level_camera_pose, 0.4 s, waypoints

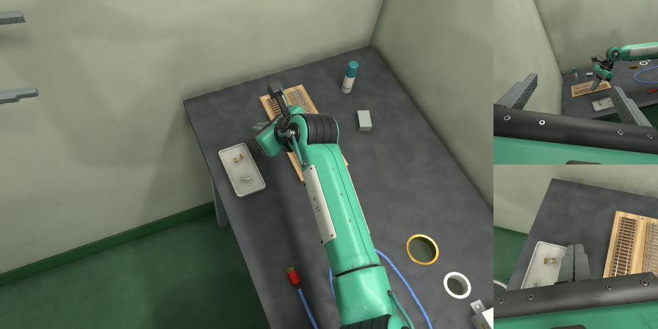R 26 791 546, -43 72 55, 72 -9 69, 1. L -346 485 474, 95 13 29, 22 40 -89, 110. Camera 880, 0 87 50, 100 0 0
R507698387457572555572491569001 L413621368595513529522540411110

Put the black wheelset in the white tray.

R500702374460572557581498559003
